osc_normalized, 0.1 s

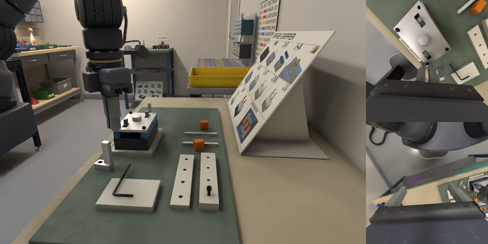R 274 -121 320, 0 0 -100, 0 100 0, 110. L 401 196 83, 0 0 -100, 86 -51 0, 7. Base. Camera 693 -208 266, -29 89 -36, 95 31 -1

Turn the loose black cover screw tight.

[0.000, 0.000, 0.000, 0.000, 0.000, 0.000, -1.00, -0.008, 0.007, 0.000, 0.000, 0.001, -0.348, 1.00, 0.000, 0.000, 0.000]
